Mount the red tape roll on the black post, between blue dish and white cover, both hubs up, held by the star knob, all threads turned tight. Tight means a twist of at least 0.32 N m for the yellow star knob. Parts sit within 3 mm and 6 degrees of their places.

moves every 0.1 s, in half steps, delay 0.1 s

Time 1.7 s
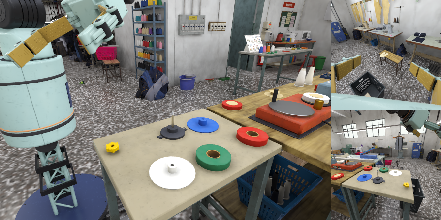C524 R446512339477544413408519534176e454358417

hold
R500502500
R500510500e500510500
R500522500e498522500
R500532500e498534500
R500540500e502542500
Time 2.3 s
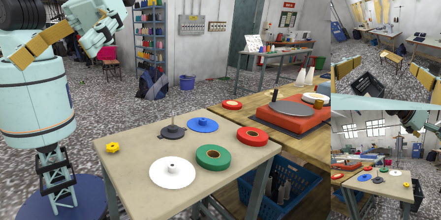C524 R446514339477544413408519534176e454360417

R500550500e508548496
R500552500e510552496
R500546500e504546498
R500540500e498540500
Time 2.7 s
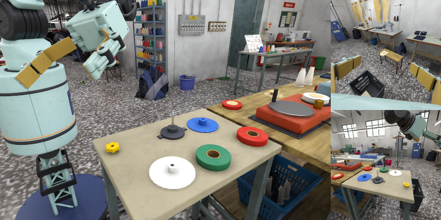C524 R446524339477543413408519534176e456370416

R500540500e498540500
R500544500e500542498
R500542500e498540500
R500542500e498540500
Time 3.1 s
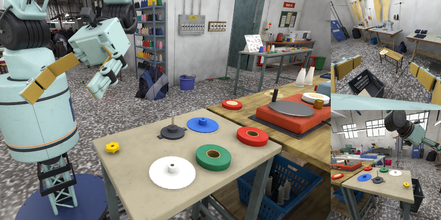C524 R446534339477543413408519534176e456379416

R500538500e496538502
R500542500e498540500
R500542500e500542500
R500540500e498540500
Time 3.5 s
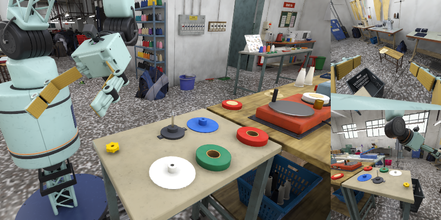C524 R446542339477543413408519534176e456388416

R500540500e498538500
R500540500e498538500
R500540500e496538500
R500542500e498540500
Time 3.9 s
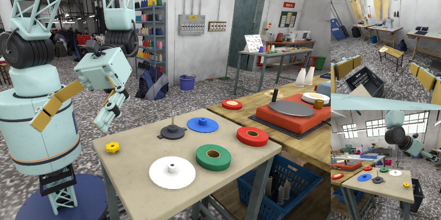C524 R446551339477544413408519534176e456397416

R500542500e498542500
R500542500e498542500
R498538500e494538502
R500532500e488532504
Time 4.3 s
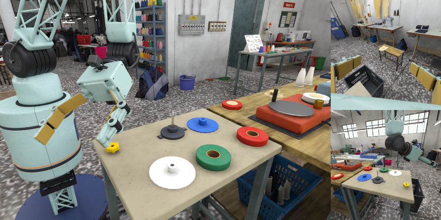C524 R446560339477543413408519534176e456406416

R500522500e488522504
R500510500e494510502
Re498502500
hold
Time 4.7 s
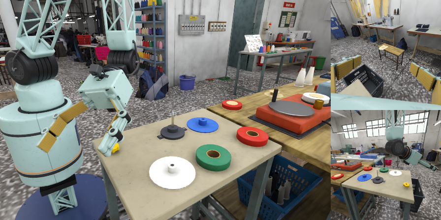C524 R446565339477543413408519534176e454411417

hold
R508502510502498500460
R518500520502494502460
R534496538506490504460
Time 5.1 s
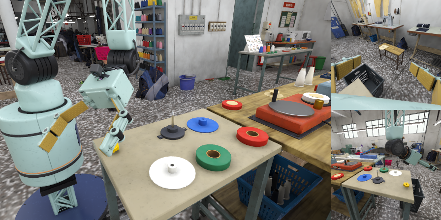C524 R447565340478544413407519533173e454410417

R550496554508486504460
R562494572510482504460
R572496580512478506460
R574494584514478506460
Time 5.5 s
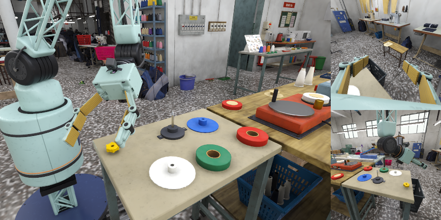C524 R458564352486548413404513523127e453407428

R576494582514478504460
R574494582514476504460
R574492584514476506471
R576492584514476506500
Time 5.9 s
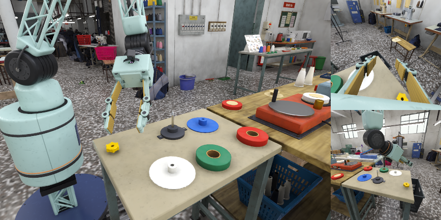C524 R473562370497555416401507508070e449402443

R576494582516476504500
R574494582516476504500
R576494582516476506500
R576494584514476506500
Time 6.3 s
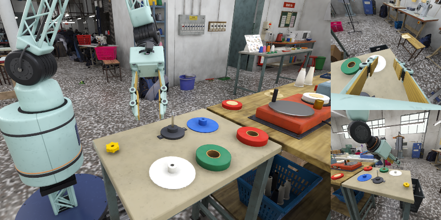C524 R489561388508562422400503492062e442398453

R574494582514476504500
R576492584516476504500
R576492584516476504500
R576492584516476504500
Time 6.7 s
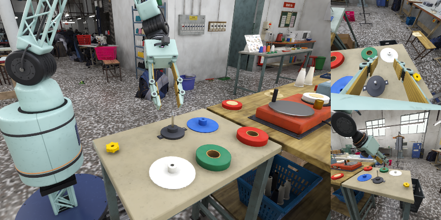C524 R505559406516569430403499476062e438396460

R576494582514476504500
R576494582514476504500
R576496584516474504500
R574504580516472506500
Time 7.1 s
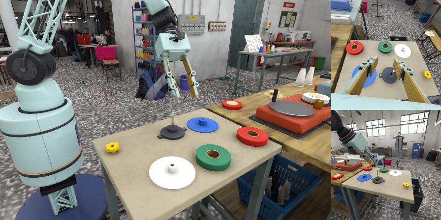C524 R521558424524576439408497461062e437395465

R572520572516472506500
R562546554518472506500
R546566534518472504500
R530576514516474502500
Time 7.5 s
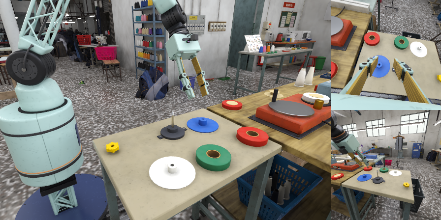C524 R534564438529583452417497444062e441397467

R518574502514478502500
R508556496512484502500
R502538496508490502500
R498516498
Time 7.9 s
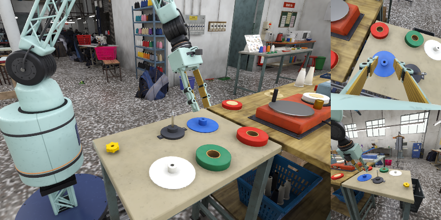C524 R538577439532587462425499434062e449403464

hold
hold
hold
hold
R504508500
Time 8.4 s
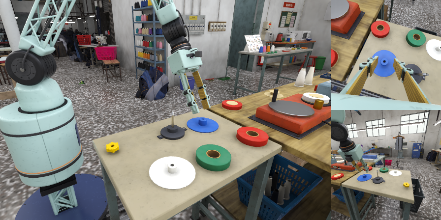C524 R537578439533587464426500433062e450403463

R506518498
R508530498
R510538496
R512542496
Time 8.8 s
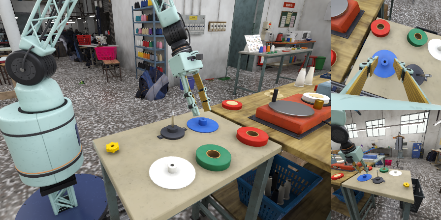C524 R538582438532587464426500433062e454405463

R510540494
R506528494
R504520494500500498462
R502512496
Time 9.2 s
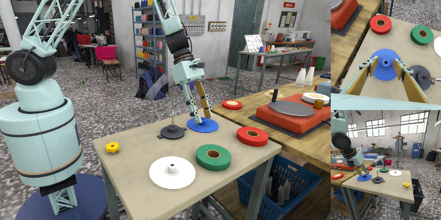C524 R541590437532587464426499433062e461411463

R500506500
hold
hold
hold
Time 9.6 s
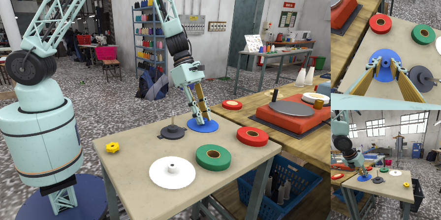C524 R541592437533587464426500433034e462412463

hold
hold
R500490500
R498476498
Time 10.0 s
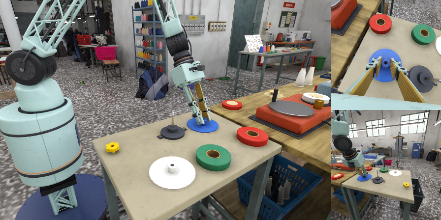C524 R541592437533587464426500433033e462412463

R490452496
R482432490
R466416482
R452414474
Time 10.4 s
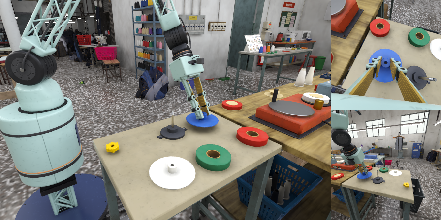C524 R539583436533587464426500433033e454406462

R436420468
R426432462
R416456454
R412476452
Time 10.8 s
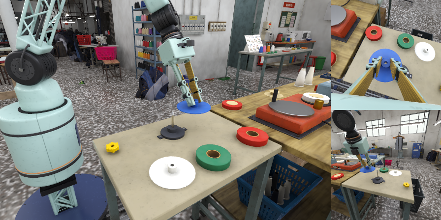C524 R526566430534587465426501432033e434393457

R420492458
R432500466
R458508478
R478512488
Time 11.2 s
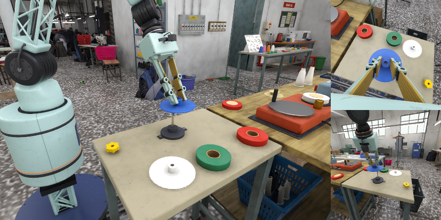C524 R510562421535587465426502432033e421387452

hold
R498504500500500502500
R500500500
hold
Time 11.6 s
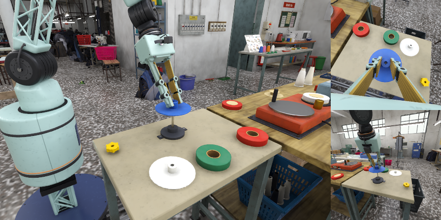C524 R507564419533587464426500433033e421387452

hold
hold
R500502502
R500506500
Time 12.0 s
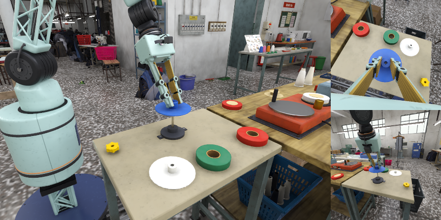C524 R507564419533587464426500433033e421387451

R500510500
R500512500
R500512500
R500512500
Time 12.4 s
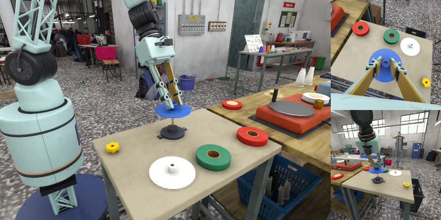C524 R507566419533587464426500433033e423388451

R498510500
R498510500
R500510500
R500512500
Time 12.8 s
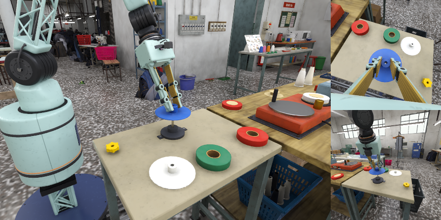C524 R507569419533587464426500433033e426389451

R500512500
R500510500
R500510500
R498512500
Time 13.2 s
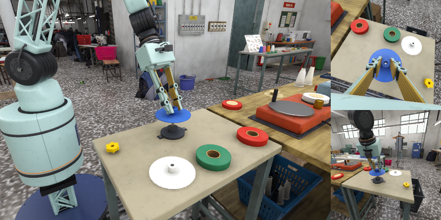C524 R507571419533587464426500433033e428391451

R500514500
R500500500
hold
hold
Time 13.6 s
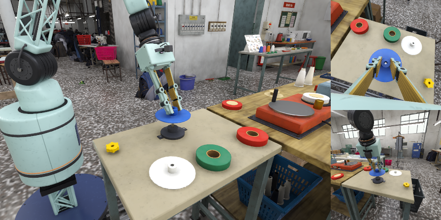C524 R507571419533587464426500433033e429391451

hold
hold
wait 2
R500500502
hold
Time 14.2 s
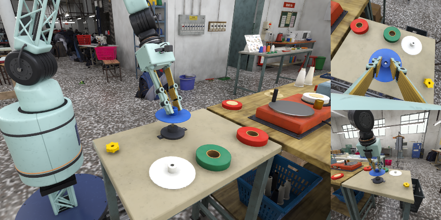C524 R507571419533587464426500433033e429391451

hold
R498500498
R500500498
R502500498
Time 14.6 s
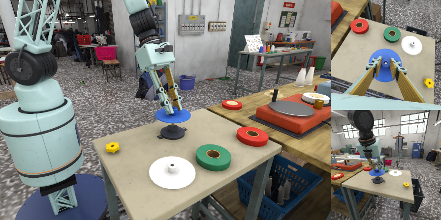C524 R507571419533587464426500433033e429391451

R502500502
R500500502
R498500500
hold
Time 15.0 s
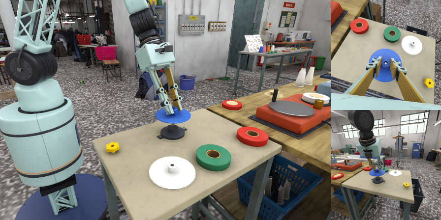C524 R507571419533587464426500433033e429391451

hold
R502504500
R502506500
R500510500
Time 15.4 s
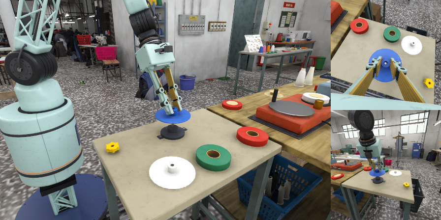C524 R507572419533587464426500433033e429391451

R500510500
R500512500
R500510500
R500510500
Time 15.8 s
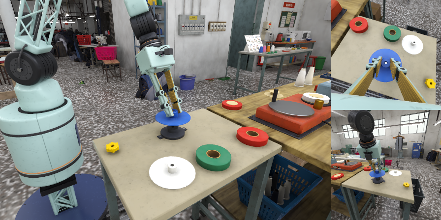C524 R507574419533587464426500433033e432392451

R500510500
R500510500
R500510500
R500510500
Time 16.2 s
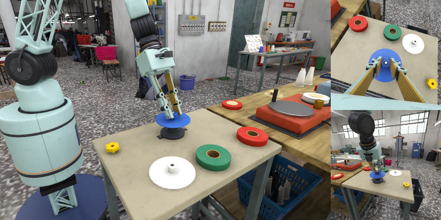C524 R507576419533587464426500433033e434393451

R500510500
R500510500
R500512500
R500512500
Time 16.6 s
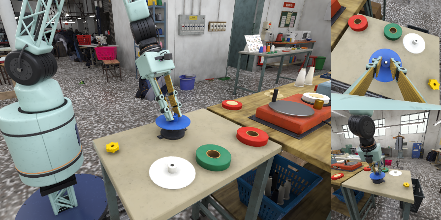C524 R507578419533587464426500433033e437395451

R500512500
R500510500
R500510500
R500512500
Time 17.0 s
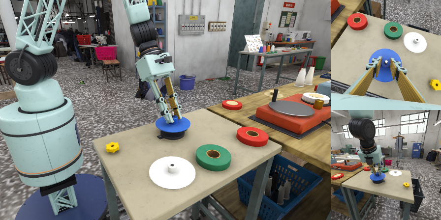C524 R507581419533587464426501432033e439396451

R500510500
R500510500
R500510500
R500510500
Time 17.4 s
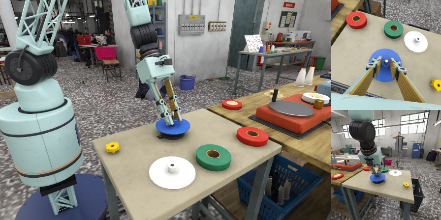C524 R507583419533587464426500433033e442397451

R500506500
hold
hold
R500502500500502500526
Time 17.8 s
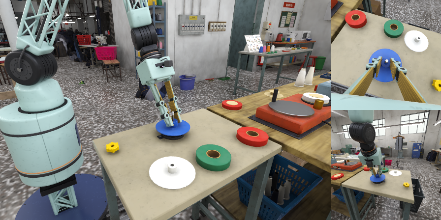C524 R507584419533587464426500433033e443398451

R500500500500504500500
R500500500500504500500
R500498500500504500500
R500496500
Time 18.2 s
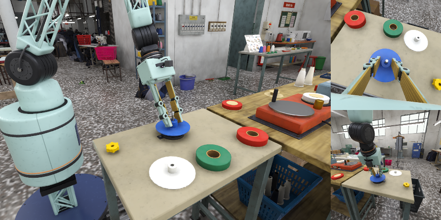C524 R507584419532587463425500434053e443398451

R500492500500500500540
R500486500500500500540
R502480500500500500540
R512474498500498500540
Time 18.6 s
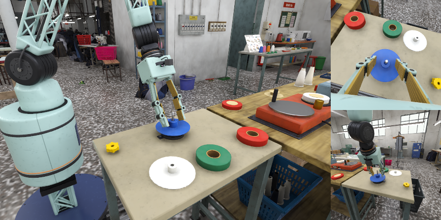C524 R507583419532587463424500435084e442397451

R526472496500498498538
R546484494500496498500
R566500490498494500500
R588510488498492500500
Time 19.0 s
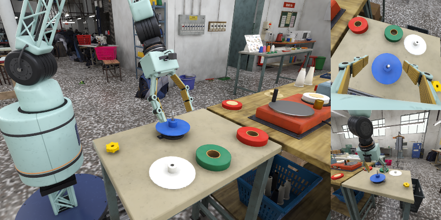C524 R512578419533587464425501434136e438396451

R598508488498490498500
R602508488498490496500
R602508488498490494500
R602508488498490494500
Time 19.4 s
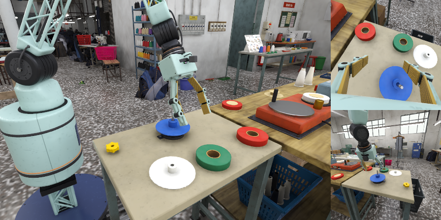C524 R532580416534587465429499429136e449402449

R602508486498490494500
R604506486498488494500
R604508486500488494500
R602506488500490496500
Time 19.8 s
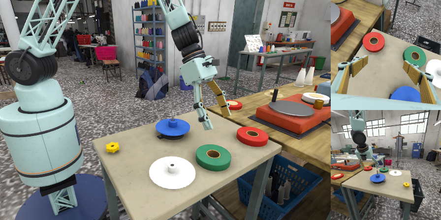C524 R553583413538586466434499425136e459409446

R602506486498490494500
R592504488498490494500
R576504490498492494500
R554500492498494494500
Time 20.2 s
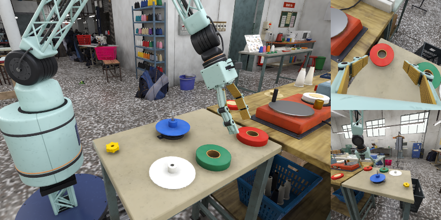C524 R571585411540586468439499421136e469418444

R534500494
R516496496
R506496500
R502496500500498498500
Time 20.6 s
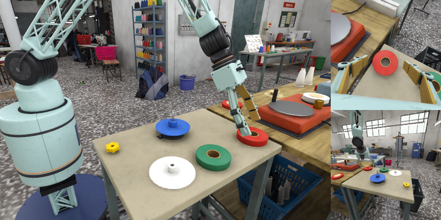C524 R581586410542585469441500419136e472421443

hold
hold
R502508498
R504518496
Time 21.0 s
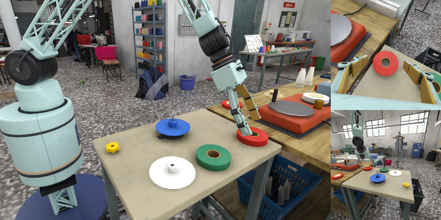C524 R581585410543585470442500418136e472421443

R508530494
R510534494
R510530494
R508520496500500500462
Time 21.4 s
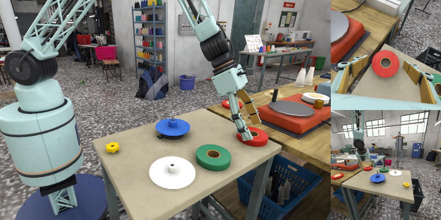C524 R583591409543585470442500419136e476424442

R502512498
hold
R500502500
hold
